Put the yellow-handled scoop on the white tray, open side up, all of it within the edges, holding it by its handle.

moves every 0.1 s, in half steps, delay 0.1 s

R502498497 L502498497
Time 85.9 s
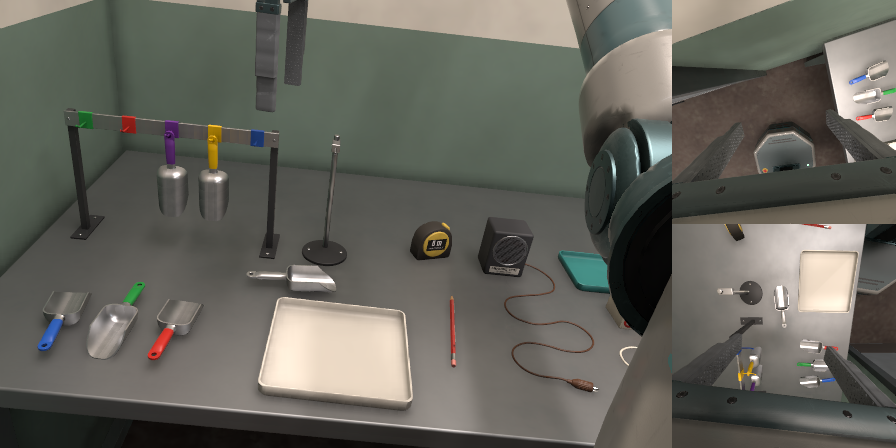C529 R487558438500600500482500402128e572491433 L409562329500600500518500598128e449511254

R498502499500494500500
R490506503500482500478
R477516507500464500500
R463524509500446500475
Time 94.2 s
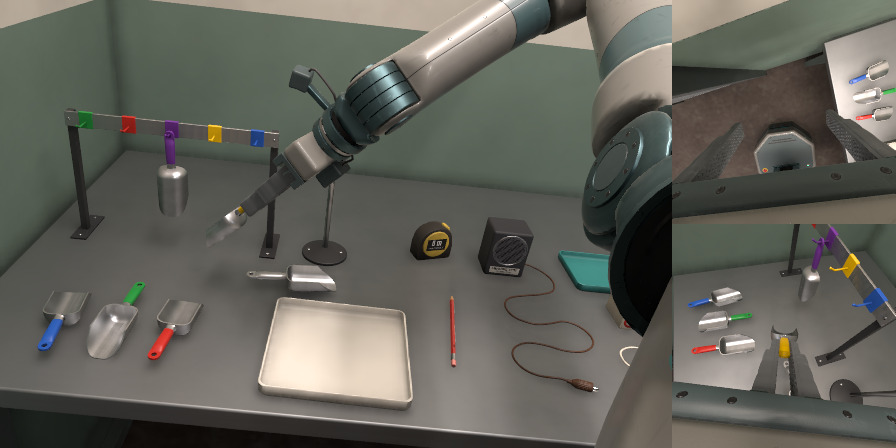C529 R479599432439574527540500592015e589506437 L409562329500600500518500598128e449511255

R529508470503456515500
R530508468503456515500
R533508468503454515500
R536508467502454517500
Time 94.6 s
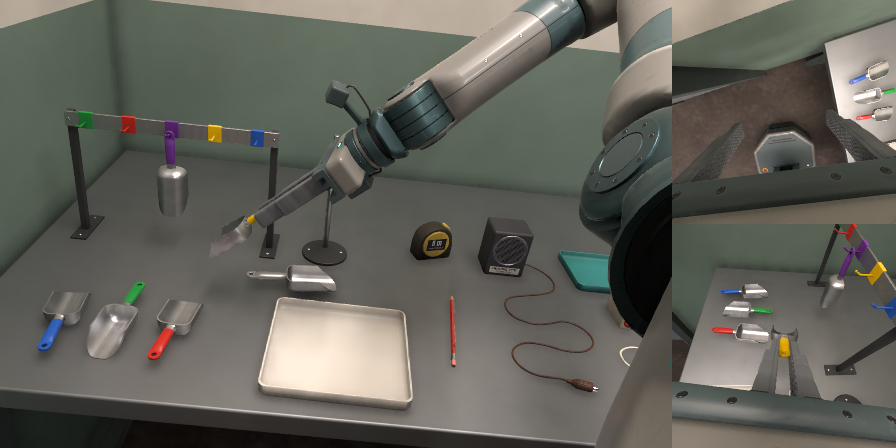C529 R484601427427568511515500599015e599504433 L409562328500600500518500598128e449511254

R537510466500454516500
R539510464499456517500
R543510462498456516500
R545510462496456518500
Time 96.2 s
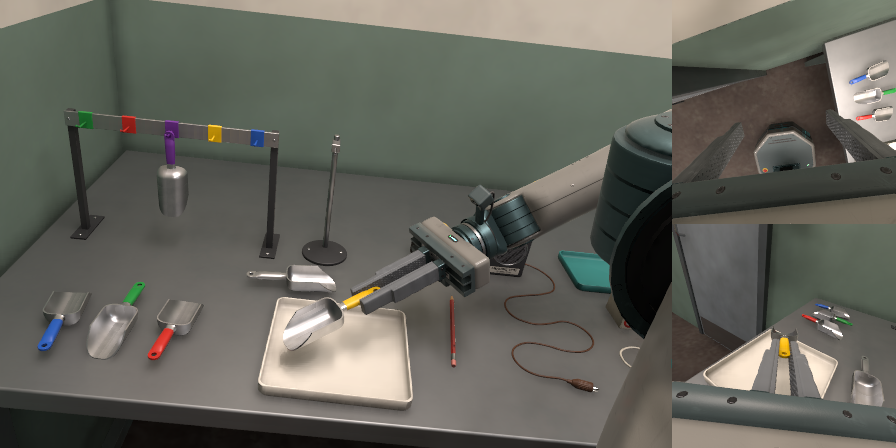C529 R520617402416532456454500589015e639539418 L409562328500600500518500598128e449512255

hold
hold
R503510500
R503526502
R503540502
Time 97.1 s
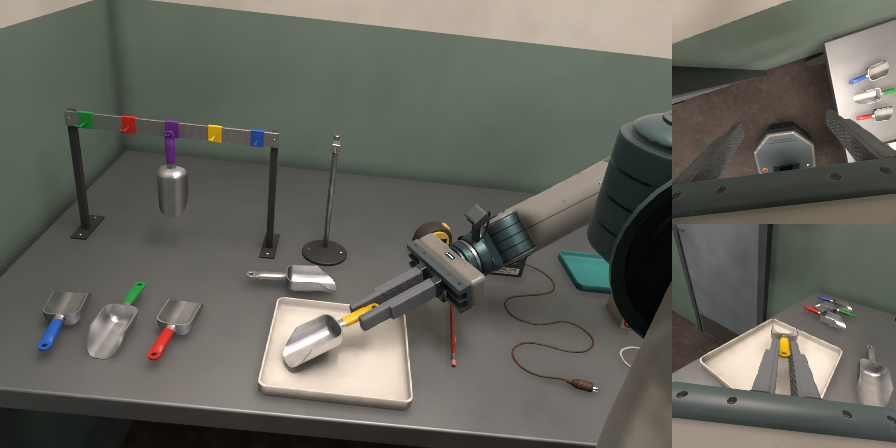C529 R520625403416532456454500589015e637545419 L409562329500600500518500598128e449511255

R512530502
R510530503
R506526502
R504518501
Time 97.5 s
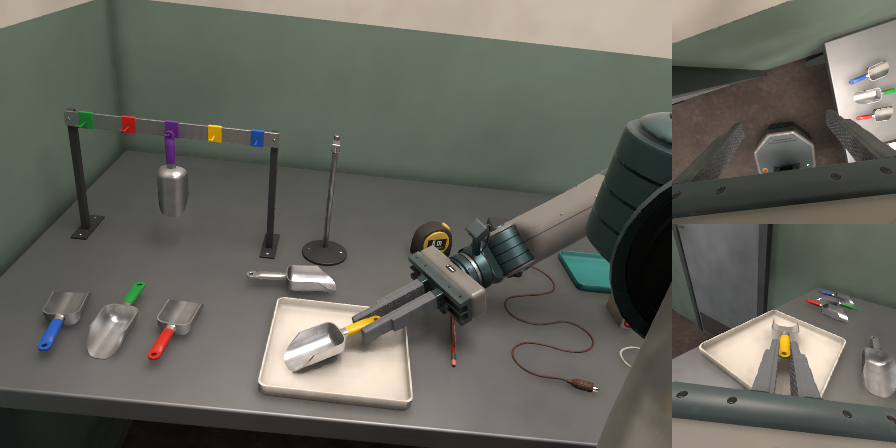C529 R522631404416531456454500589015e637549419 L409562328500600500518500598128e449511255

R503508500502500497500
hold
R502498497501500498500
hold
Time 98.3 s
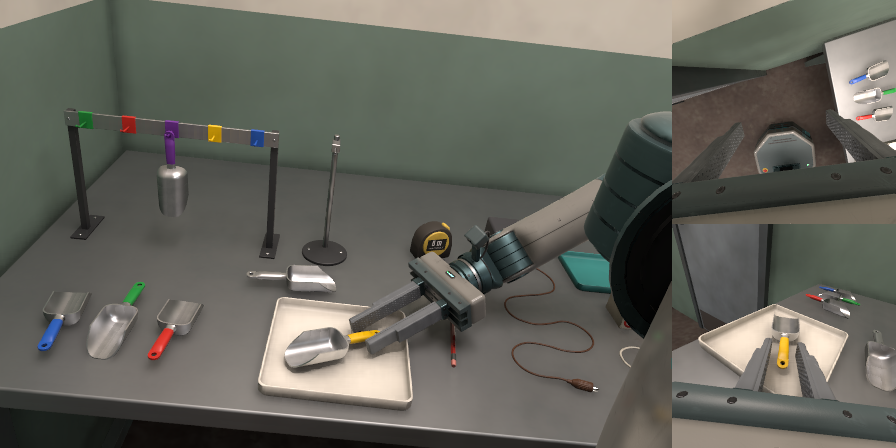C529 R522633404416532456454500589040e636550419 L409562328500600500518500598128e449511255

R501496498
R503486500
R506474502
R509456507
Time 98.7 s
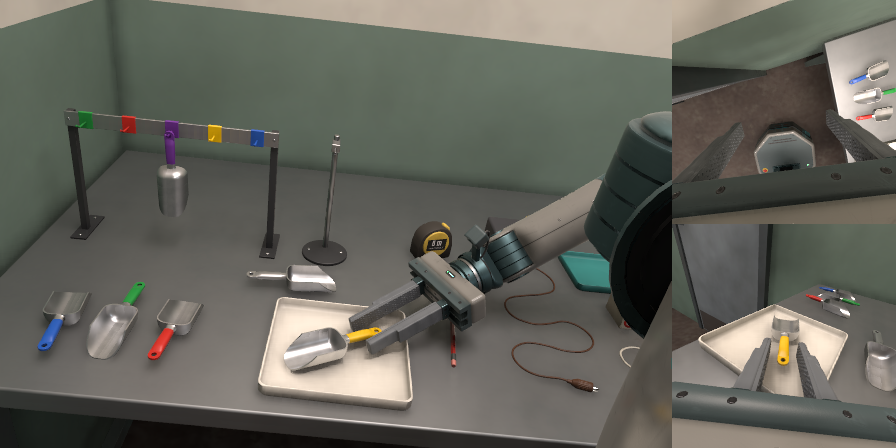C529 R523633404416532456454500589040e637550419 L409562328500600500518500598128e449511255

R514438514
R517422526
R519412533
R517416536
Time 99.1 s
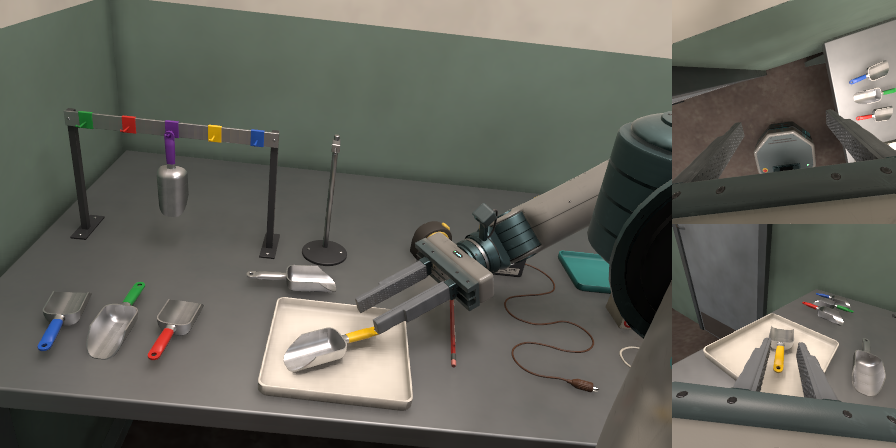C529 R524623407416532456454500589040e639542417 L409562328500600500518500598128e449511255

R514424537
R509442530e500462497
R508460522
R506478512
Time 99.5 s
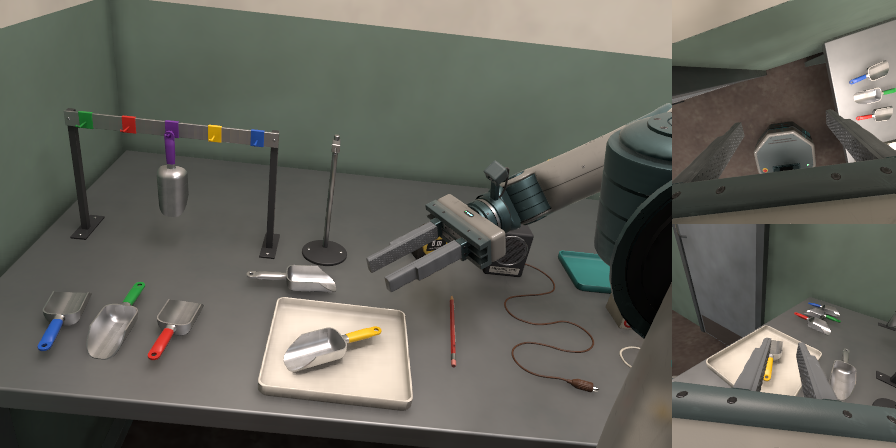C529 R527610413416533456454500589040e641532415 L409562328500600500518500598128e449511255

hold
hold
hold
hold
hold
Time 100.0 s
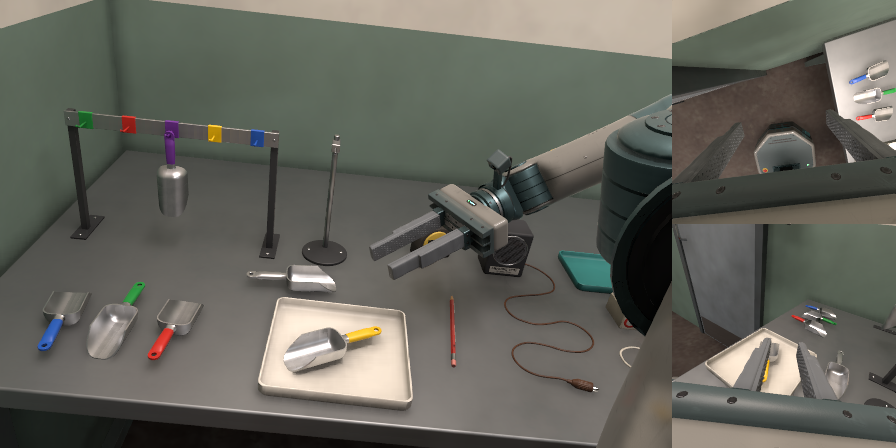C529 R527608415416532456454500589040e641530415 L409562328500600500518500598128e449511255

hold
hold
R501500498
hold
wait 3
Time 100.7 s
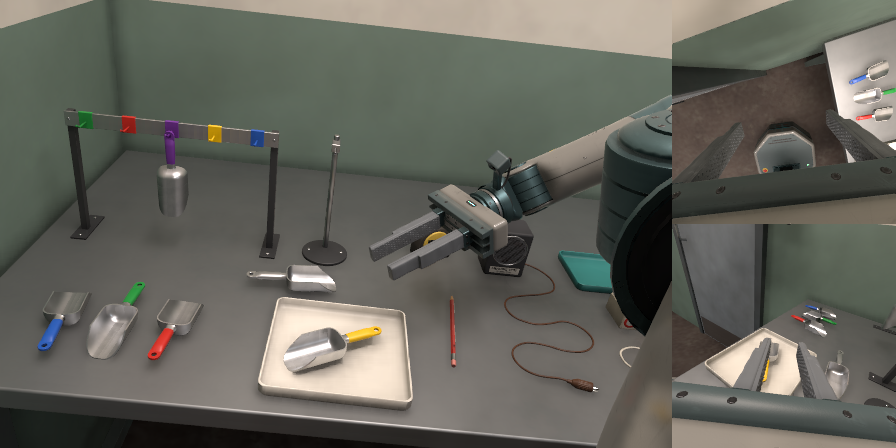C529 R527608415416532456454500589040e641530415 L409562328500600500518500598128e449511255

hold
hold
hold
hold
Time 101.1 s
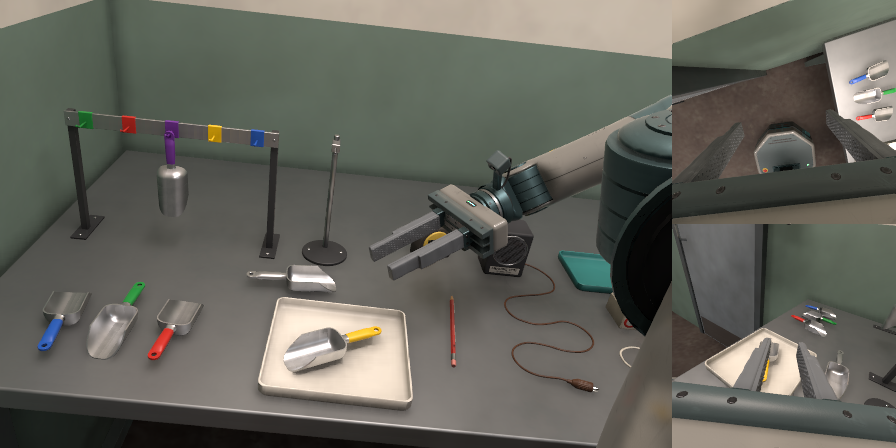C529 R527608415416532456454500589040e641530415 L409562328500600500518500598128e449511255

hold
hold
hold
hold
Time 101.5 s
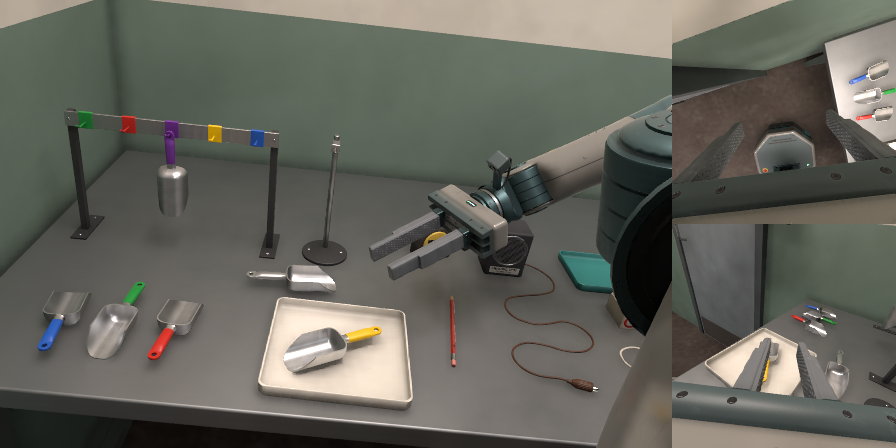C529 R527608415416532456454500589040e641530415 L409562328500600500518500598128e449511255

done
